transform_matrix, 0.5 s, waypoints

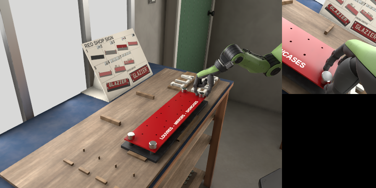R 571 -369 67, 15 10 -98, 58 -82 0, 15, tips 6 26 124, 24 65 125, 7 45 66, -10 42 59. Base. Camera 1312 390 579, -43 -78 -45, -88 48 1
matrix: 0.804 0.576 0.148 0.571 0.567 -0.818 0.101 -0.369 0.179 0.003 -0.984 0.067; gripper: 0.015; thumb: 0.006 0.026 0.124; index: 0.024 0.065 0.125; middle: 0.007 0.045 0.066; ring: -0.010 0.042 0.059
base: 0.000 0.000 0.000

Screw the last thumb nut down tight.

matrix: 0.804 0.576 0.148 0.571 0.567 -0.818 0.102 -0.369 0.179 0.002 -0.984 0.067; gripper: 0.000; thumb: 0.013 0.042 0.123; index: 0.024 0.047 0.121; middle: 0.007 0.045 0.069; ring: -0.010 0.042 0.061
